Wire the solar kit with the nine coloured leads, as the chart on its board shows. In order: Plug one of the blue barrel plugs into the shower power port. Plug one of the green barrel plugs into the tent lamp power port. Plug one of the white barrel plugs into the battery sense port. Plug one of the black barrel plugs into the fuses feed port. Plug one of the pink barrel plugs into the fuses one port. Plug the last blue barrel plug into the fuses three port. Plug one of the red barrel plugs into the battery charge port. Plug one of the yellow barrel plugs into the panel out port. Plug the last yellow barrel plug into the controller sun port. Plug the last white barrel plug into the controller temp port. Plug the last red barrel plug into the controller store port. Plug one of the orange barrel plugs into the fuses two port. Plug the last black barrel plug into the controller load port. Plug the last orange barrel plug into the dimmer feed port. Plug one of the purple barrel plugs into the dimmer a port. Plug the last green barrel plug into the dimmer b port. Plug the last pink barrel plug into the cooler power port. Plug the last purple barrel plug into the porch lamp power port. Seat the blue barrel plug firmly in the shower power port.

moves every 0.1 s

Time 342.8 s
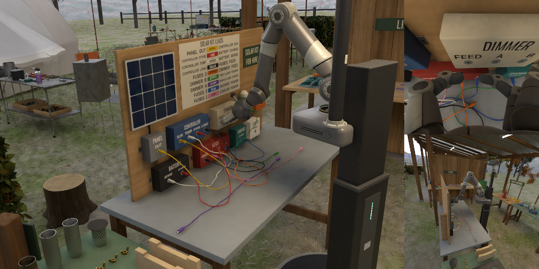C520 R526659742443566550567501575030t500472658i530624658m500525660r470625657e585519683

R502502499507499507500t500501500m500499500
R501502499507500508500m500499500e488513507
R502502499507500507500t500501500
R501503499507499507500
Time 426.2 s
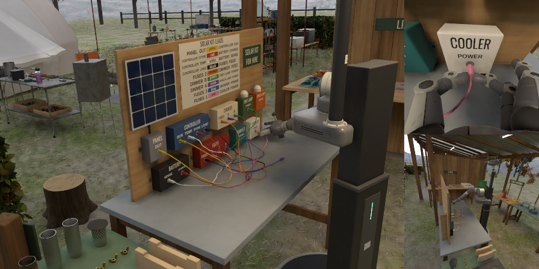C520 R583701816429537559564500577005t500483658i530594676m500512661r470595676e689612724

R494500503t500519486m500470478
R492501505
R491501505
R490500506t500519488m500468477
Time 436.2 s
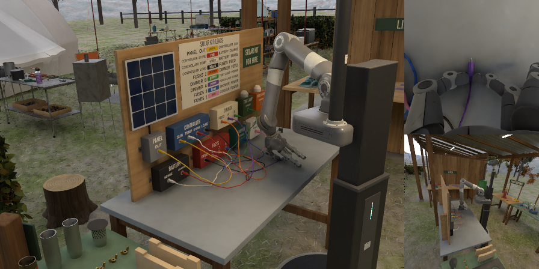C520 R598713729534590526576490435006t500482657i530623658m500512660r470623658e600556727

R500502500t500503499i500497503r500494505
Rt500504499i500495504m500494497r500495504
Ri500494505m500493497r500495504
hold
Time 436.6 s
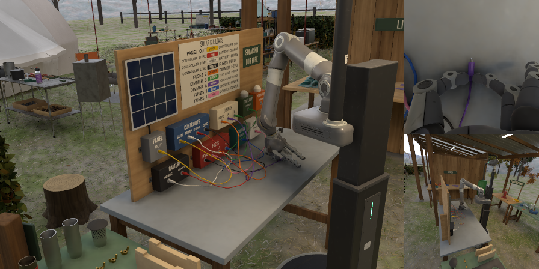C520 R598713729535590526576490435006t500483657i530617664m500512660r470617663e600556727

Rt500505498i500496503m500491496r500495504
hold
Rt500506498i500497502m500490495r500495504
R500501499t500507497i500497502m500489494
Ri500496502m500488494r500496503
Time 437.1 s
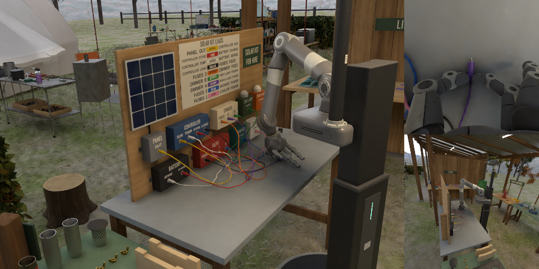C520 R598712729535590526575490435006t500482657i530613666m500512660r470616664e600556727

Rt500508496i500496503m500487493
Ri500495503
Rt500509496m500486492r500496503
R500501501
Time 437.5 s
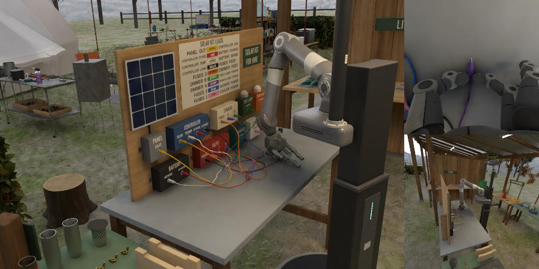C520 R598712729535590526576489435006t500483658i530607670m500512660r470616665e600556727

R501496503t500510495i500497502m500484491r500495504
R503490506
R507482510t500511494i500496502m500482490e515482497
R510475515t500509495i500495503m500486492r500498501e522476496
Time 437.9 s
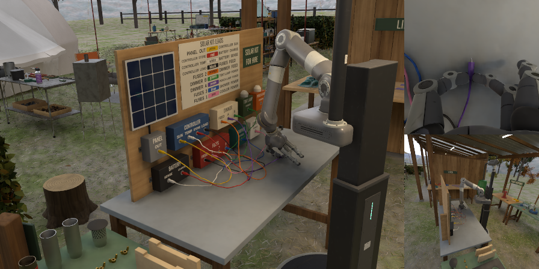C520 R599708731535590526576490435005t500483658i530604672m500512661r470611668e603552726

R513473522500497501500t500507496i500494503m500489493r500498502
R515473529500493501500i500494503r500498501
R518475533500489501500t500508496m500488493r500497502
R520477534501486501500t500509495i500496502m500486492r500498501
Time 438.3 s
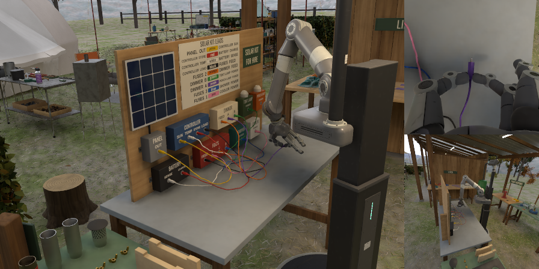C520 R605696744531591529582491443005t500483658i530598675m500512661r470606671e615540723

R520480535501483501500t500511494m500484490e533482493
R519483534501482501500t500512493m500482488e535485494
R519485534502482501500t500513492m500480487
R518486533502482502500t500514491i500499500m500478485
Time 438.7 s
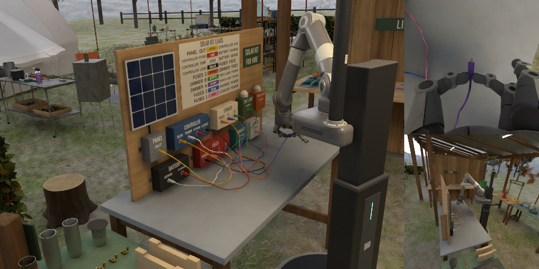C520 R613689757522590537593492464005t500483658i530595676m500512661r470603673e629532720

R517486531501483502500
R517486530501483502500
R516487530501482502500
R516487531501482502500
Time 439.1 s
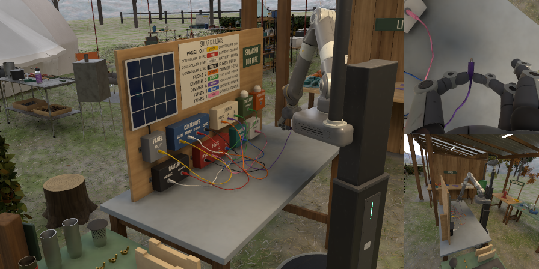C520 R620683772508590542599495491005t500483658i530594676m500512661r470603673e641528717

R515487530501482502500
R513487530501482502500
R511486531502482502500
R509485532502483502500
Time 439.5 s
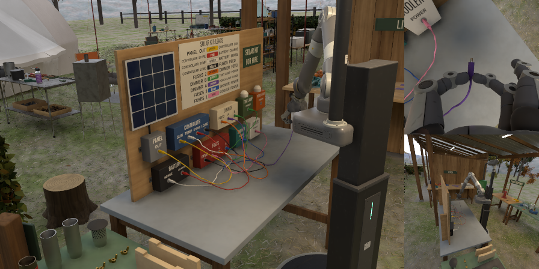C520 R626676787492590544597498522005t500483658i530594676m500512661r470603673e650527715

R505485532501483502500
R500484533501482501500
R494484533501482501500
R487484531501482502500
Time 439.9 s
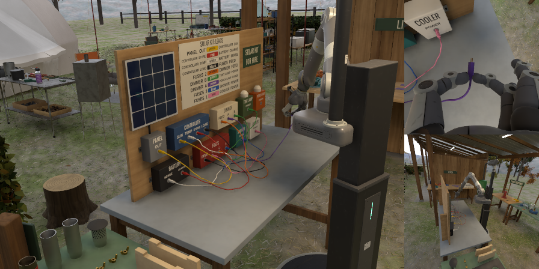C520 R626669802479589541588499548005t500483658i530594676m500512661r470603673e651529716

R479484529501482502500
R473484527501483502500t500513492m500480487
R469486527502483502500t500514491m500479486
R468488528502484502500t500511494i500499501m500484490r500504497
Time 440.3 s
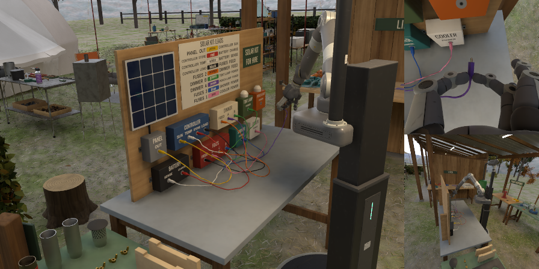C520 R616663812468588535574500568005t500483658i530594676m500512661r470603673e649533720

R470491526501486501500t500509495i500498501m500487492
R473494523501489501500t500508495m500488493
R477497518501494501500t500507496i500499500m500489494
R482499515i500501500
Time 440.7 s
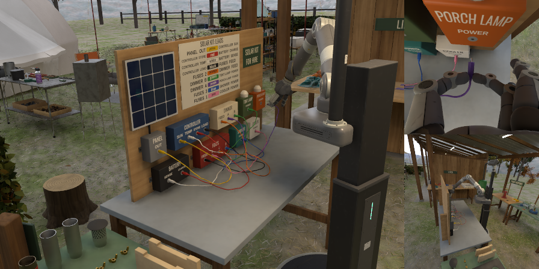C520 R603660823460587529559500581005t500483659i530593677m500512661r470601674e644540726

R487500511
R490500508
R496500504
R499500501
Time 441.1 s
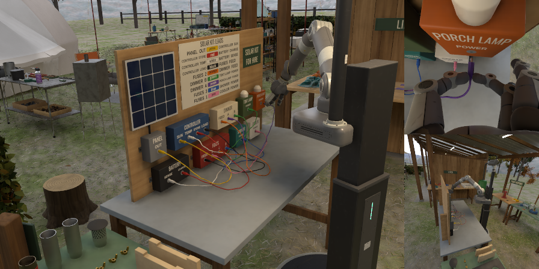C520 R597660827459587529559500581005t500483659i530594677m500512661r470601675e641543728

hold
hold
hold
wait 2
R496498502499499498500
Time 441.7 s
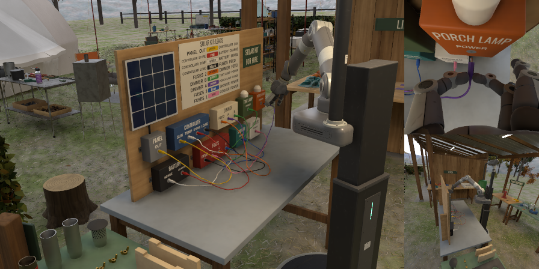C520 R597660827459586529559500581005t500483659i530594677m500512661r470601675e641543728

R492497504497499497500
R492498504t500508495i500500499m500488493r500507496
R495500503m500489494
R498499503t500507496
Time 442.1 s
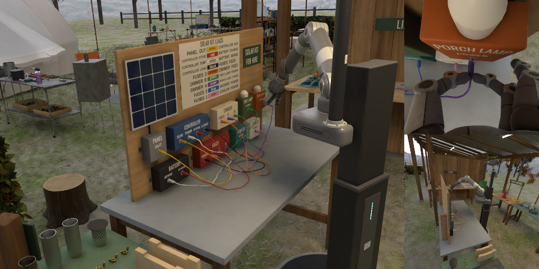C520 R594659829461588527558501581005t500483658i530594676m500512661r470605672e636544729

R498499502
hold
Rt500508495m500488493
Rt500509495m500486492
Rt500511493m500484490
Rt500512493m500482489
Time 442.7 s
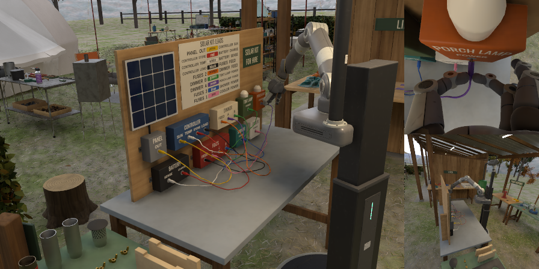C520 R594659829461588527558501581005t500483659i530594676m500512661r470607671e636545729

Rt500514491m500479486
R499499501m500478486
R498498502
R497498502
R497498502
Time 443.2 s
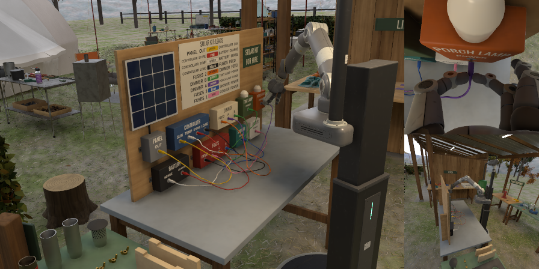C520 R594659830461588527558501581005t500483659i530594676m500511661r470607671e635545729

R497498502
hold
hold
R499499500501500501500
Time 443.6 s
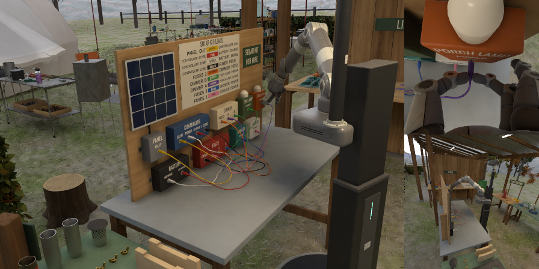C520 R594659830462588527558501581005t500483659i530594676m500511661r470607671e635545729

R500500500505501506500
R500502500509502511500
R501502499511502514500
R501501499511501514500
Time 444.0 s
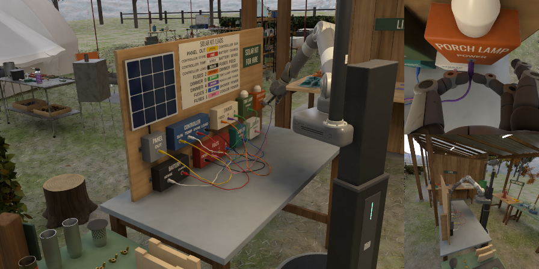C520 R593659830452581535559500580005t500483659i530594676m500511661r470607671e650545728

R501500500509501511500
R501500500507501509500
R500501500506501508500
R500502500505501508500
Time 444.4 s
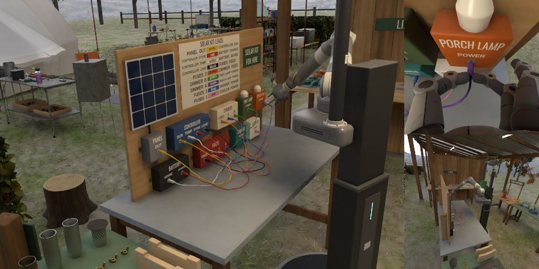C520 R594659830440565547561499579005t500483659i530594676m500511661r470607671e671555727

R500502500507501510500
R500502500510501513500e553556489
R500501500510501514500
R500501500510502513500
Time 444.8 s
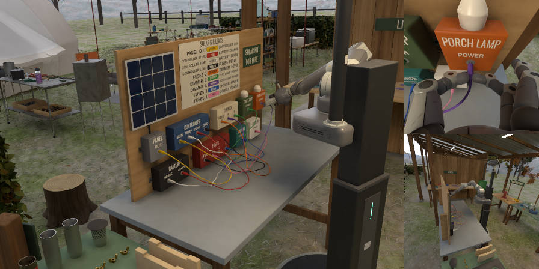C520 R594659830431548555562500578005t500483659i530594676m500511661r470607671e691576723

R500500500508502510500e527552486
Re509524495
hold
hold
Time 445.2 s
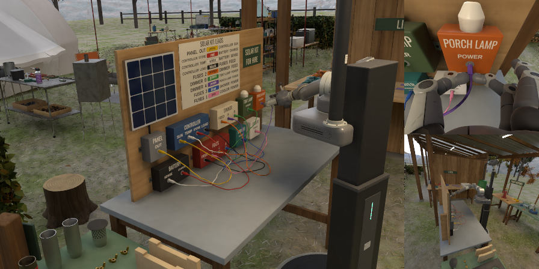C520 R594659830428538559563500577005t500483659i530594676m500511661r470607671e698590719

hold
Rm500480487
Rm500478485
Rt500513492i500500501m500481488
Rt500510494i500498501m500486491r500499500
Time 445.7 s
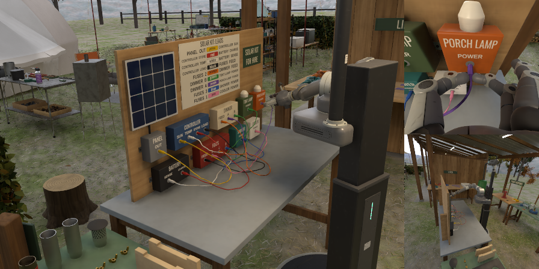C520 R594659830428538559563500577005t500483659i530594676m500511661r470607671e698590719

R498500501i500498501r500500499
R496500501i500499500
R494500502t500512493i500501500m500483489
R493500503t500514492i500502499m500480487r500506496
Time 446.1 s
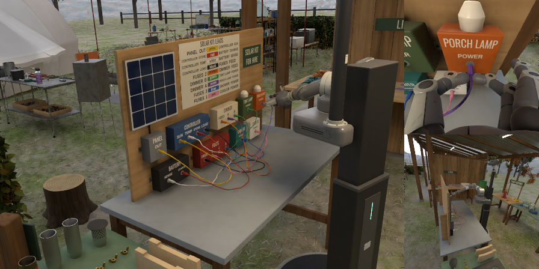C520 R593659830428538559564500577005t500483658i530593677m500512661r470601675e698590720

R492500504t500515490m500477484
R491499504t500517489m500474482
R490500505t500519488m500472480
R490500505t500519487m500470478
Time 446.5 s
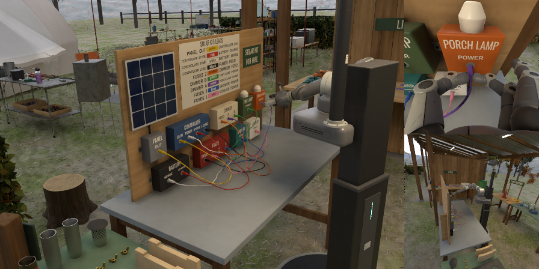C520 R592659830429538559564500577005t500483658i530594676m500512661r470602674e697590720

R492500504
R492500504
hold
hold
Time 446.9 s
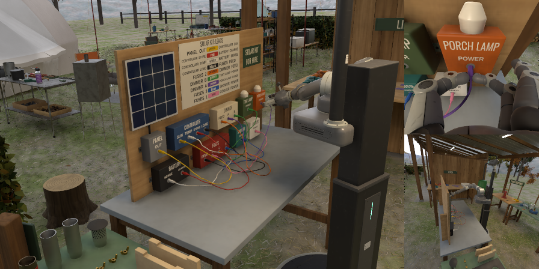C520 R592659831429538559564500577005t500483658i530594676m500512660r470602674e697590721

hold
hold
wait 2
R495500502t500514492m500478486r500504498
R498500501t500504498m500493497r500501499
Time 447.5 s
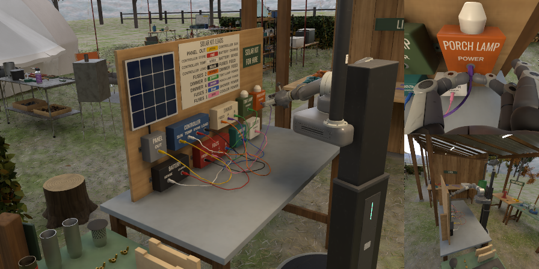C520 R592659831429538559564500577005t500483658i530594676m500512660r470602674e697590720

R499500501t500499500m500501500r500501500
Rt500497500m500502500r500499501
R498500500t500496500m500504500
R501500500t500495500i500502499m500506500r500501500
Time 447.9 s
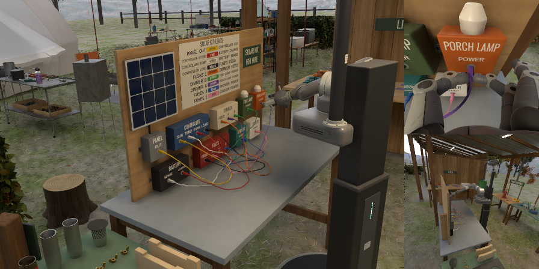C520 R591659831428538559563500577009t500481658i530594676m500513660r470603673e697590720

R503498499t500496500i500515492m500509500r500511493
R504495498i500520489m500507500
R506493495m500504500r500515489
R508490493i500514490m500501500r500509493
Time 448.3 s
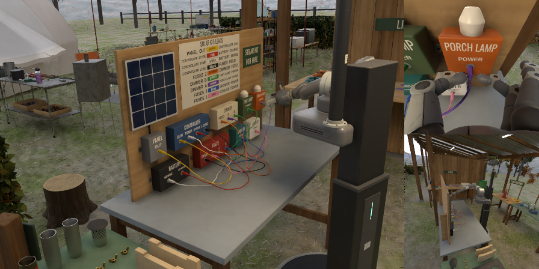C520 R594657830428538559564500577020t500478658i530612667m500521660r470613666e698588719

R512486489i500512491m500499500r500507494
R516483483499500499500t500496500i500510492m500503500r500507494
R520481475496501496500t500488500m500511500
R522481469493502494500t500484505m500520509
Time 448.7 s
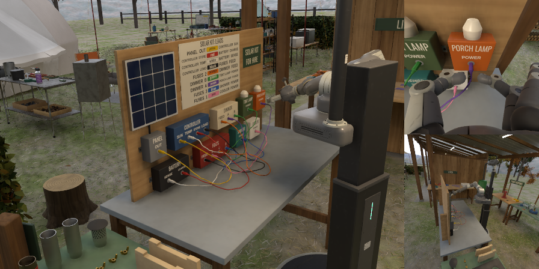C520 R600651824429539559564500577023t500476658i530623658m500522660r470622660e704577712

R521484467492503492500t500481514m500517514r500502498
R520488468491503490500t500483516
R519490468490503490500m500508509e477432482
R517491468490503490500r500502498e471435481
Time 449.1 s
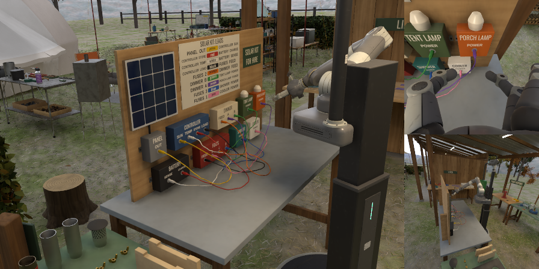C520 R609645810438555557568501573063t500455671i530624657m500542674r470623659e701550703

R517492467490503490500m500503502e464437481
R516493468490503491500
R514495471491503492500
R513496475493502493500t500501499
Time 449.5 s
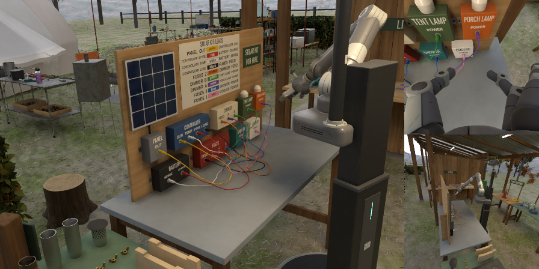C520 R618642794451571550572501569071t500451675i530624657m500545677r470623659e686526694

R511496480495501495500
R507497485497501497500
R505498490498501498500
R502499495
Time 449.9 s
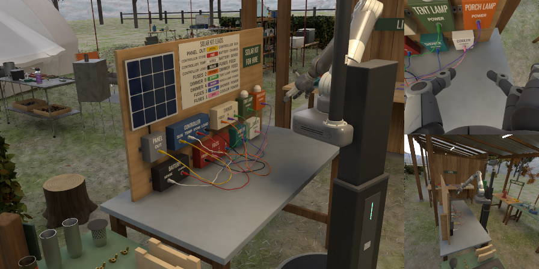C520 R622641787456576548574500567069t500452675i530624657m500545677r470623659e680518688

hold
hold
hold
hold
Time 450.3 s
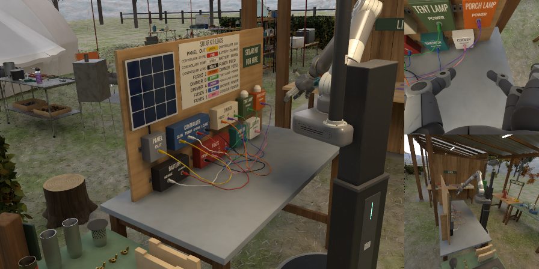C520 R622640786456576548574500567069t500452675i530624657m500545677r470623659e679518688

R495504497501499500500t500504493m500494491r500502498
R490509495502499500500t500509488m500488483
R484513492503499501500t500511484m500489485
R479517490505498502500t500511488m500490491
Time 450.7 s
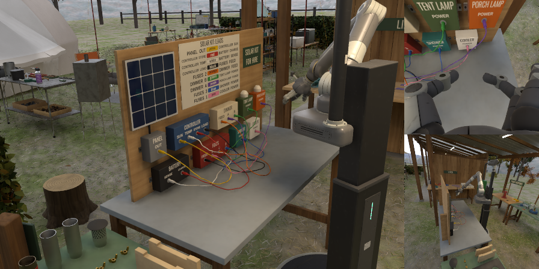C520 R618644784455575549573499568050t500460665i530624657m500534662r470622660e684522690

R476520488506497503500m500490498
R475522487507497504500t500504497m500488499e544552511
R472523487509497504500t500502500m500495500e538556513
R469524487510497504500t500504502m500495500e531560516
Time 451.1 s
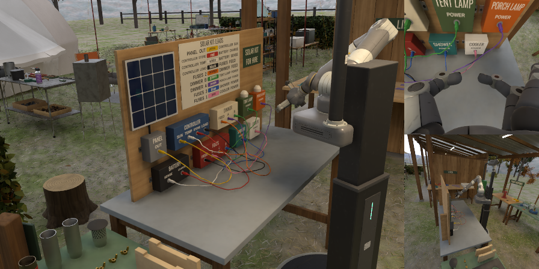C520 R607654779449567554570495571032t500468656i530624657m500523660r470622660e702544695

R468526487510496505500t500506501e523562519
R466529488511496505500t500506501e514564523
R463531490512496505500t500505500e504565527
R462533493512496505500t500504500e495561529
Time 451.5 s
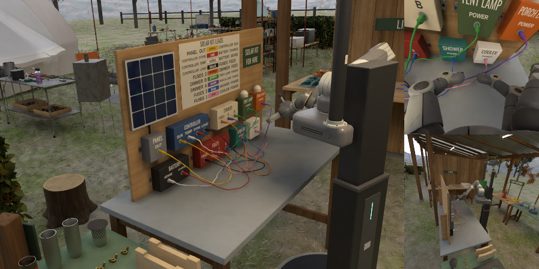C520 R589667773440551562565486574023t500474658i530624657m500521660r470622660e708572706

R464534497511496505500t500500499m500498499e488557528
R465535501510496505500t500502498i500497502m500494497r500501499e486562523
R466535504508496504500t500499500i500501500m500499500r500503497e483563517
R468533507505498502500t500503499i500499501m500497499r500502498
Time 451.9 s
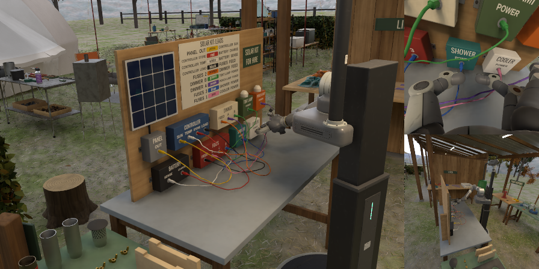C520 R573682774434538565562480576019t500475657i530623658m500518659r470621660e701598716

R471531510503499501500t500502501i500502498m500503502r500505496
R475527512
R480523511i500501499m500503501r500504496
R484518509r500501499
